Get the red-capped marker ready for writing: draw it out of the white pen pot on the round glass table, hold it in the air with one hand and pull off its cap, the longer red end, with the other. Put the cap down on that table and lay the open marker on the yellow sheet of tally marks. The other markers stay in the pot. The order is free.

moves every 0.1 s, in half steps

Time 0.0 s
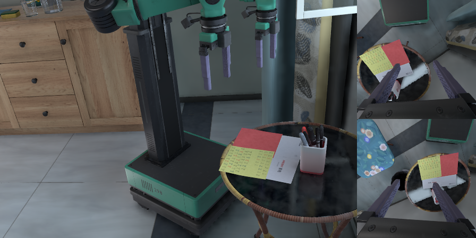C530 R511614484500600500564500576080e440561505 L560634559500600500565500576080e564578633

R500498502 L500498502
R500502502 L500502502
R500512502e502514500 L500512502e500512498
R499524504e502528500 L500524502e500528500
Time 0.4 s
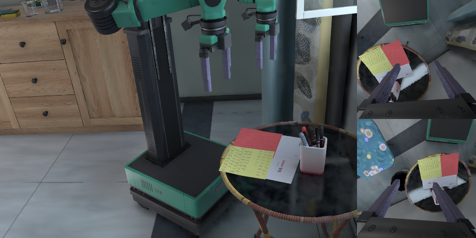C530 R512616484500600500565500576080e440562505 L559636559500600500565500576080e564579633

R500534502e502538500 L500534502e500538500
R500544502e502542500 L500544502e500540500
R500548502e502544502 L500548502e498542500
R498542502e500542500 L500542500e498540500
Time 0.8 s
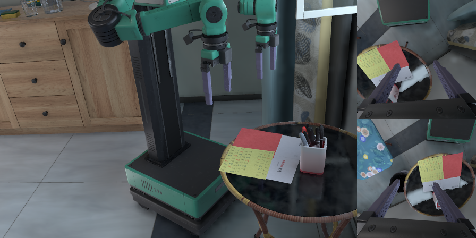C530 R512626484500600500564500576080e440571505 L560646559500600500565500576080e564588633

R498536502e500540500 L500538500e500540498
R500536502e502540500 L500538502e500540500
R500538502e502540500 L500540502e500538500
R500536502e502538500 L500536502e500538500
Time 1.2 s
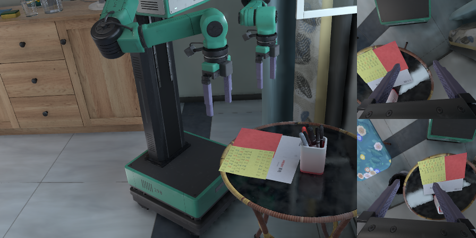C530 R511635484500600500564500576080e440580505 L560655559500600500565500576080e564597633

R500536502e502538500 L500536502e500538500
R500534502e502538498 L500534502e502538500
R500536502e502542500 L500538502e502540498
R500538502e502542500 L500540502e500542500
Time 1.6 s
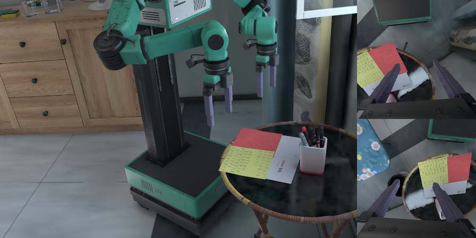C530 R511643484500600500564500576080e440589505 L560664559500600500565500576080e564605633

R500538502e502542500 L500538502e500540500
R500538502e502540500 L500538502e500540500
R500538502e502540500 L500538502e500540498
R498530500e502538498 L500530502e502538498
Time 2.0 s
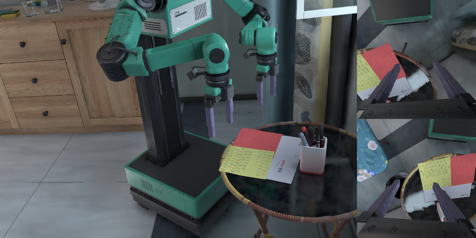C530 R512652484500600500564500576080e440598505 L560672559500600500565500576080e564614633

R498518500e502530498 L500518500e502530498
hold
hold
hold
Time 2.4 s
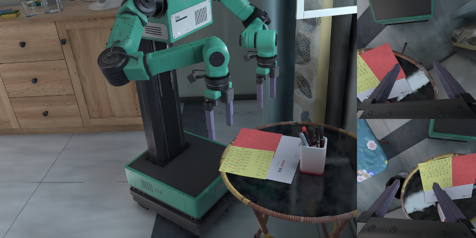C530 R511653484500600500565500576080e440601505 L560673559500600500565500576080e564618633

R499500504
hold
R503500503500500500496
R514498503498498500500
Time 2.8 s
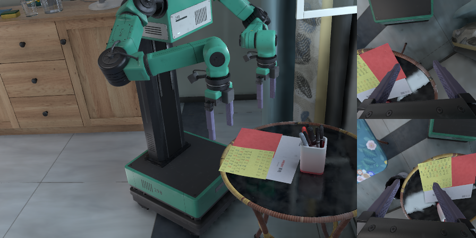C530 R512654485500600500564500577076e440602505 L560674559500600500565500576080e564618633

R529498507495496497486
R553498512491492496500
R575498515489488495489
R589496516487488493500 L500500502
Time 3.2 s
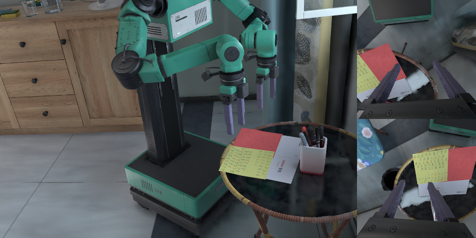C530 R525654487503600494559503581055e449605505 L560674559500600500565500576080e564618633

R594496520486486491488
R596496520484486490500
R596496520483486492489
R596496520485486493500
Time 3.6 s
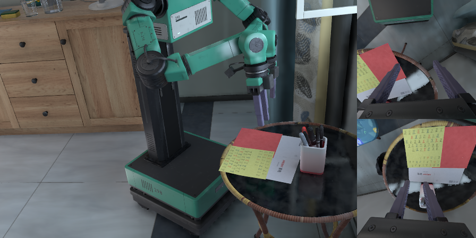C530 R547653491510598483550510586032e466608507 L560674559500600500565500576080e564618633

R596498520486486491490
R591498517486486491500
R581496514488488491496
R557496511491490494500
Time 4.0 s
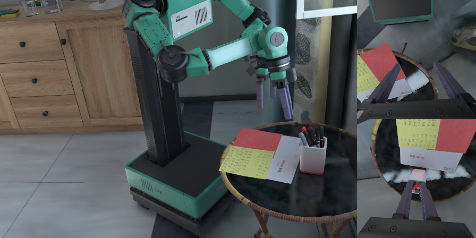C530 R565653494517596476543515589018e481607512 L560674559500600500565500576080e564618633

R533498508495494497500
R514498503497498497500
hold
hold
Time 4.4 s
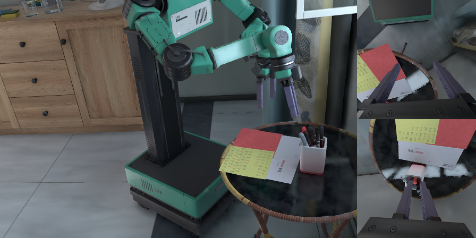C530 R568652495518595474541517590018e484607513 L560674559500600500565500576080e564618633

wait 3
R498498502
hold
R498498502
hold
hold
R503510497
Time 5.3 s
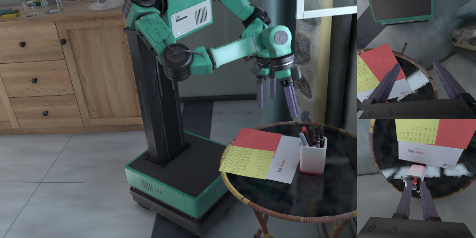C530 R568653495518595474541517590018e484607513 L560674559500600500565500576080e564618633

R506524491
R507532489502500500500
R507536489
R507536489
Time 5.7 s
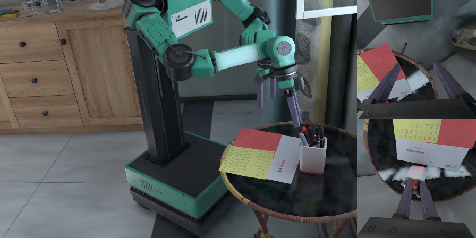C530 R570660492518595475541516590018e485607515 L560674559500600500565500576080e564618633

R506534491
R508526492
R510518492
R512508492
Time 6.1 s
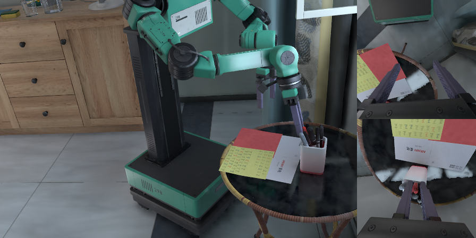C530 R572666490518595475541516590018e488608517 L560674559500600500565500576080e564618633

R513502495
R507498495
hold
hold
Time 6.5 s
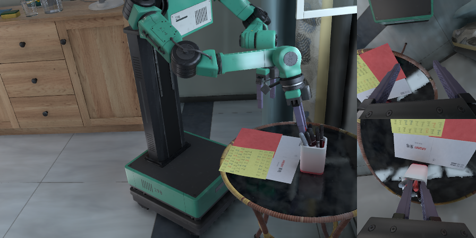C530 R574666489518595475541516590018e490607518 L560674559500600500565500576080e564618633

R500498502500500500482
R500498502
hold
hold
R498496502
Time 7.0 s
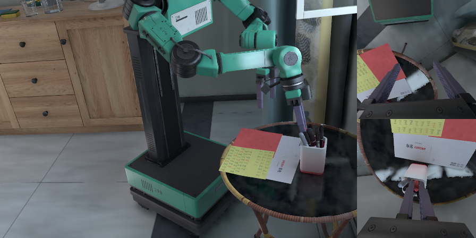C530 R574666489518595475541516590011e490607518 L560674559500600500565500576080e564618633

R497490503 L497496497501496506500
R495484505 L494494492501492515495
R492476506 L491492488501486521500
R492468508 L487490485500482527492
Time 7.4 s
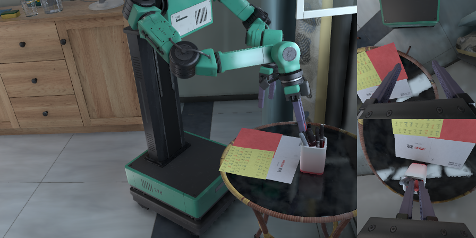C530 R573662491518595475541516590011e489607517 L558673557487599500558507581072e564618631

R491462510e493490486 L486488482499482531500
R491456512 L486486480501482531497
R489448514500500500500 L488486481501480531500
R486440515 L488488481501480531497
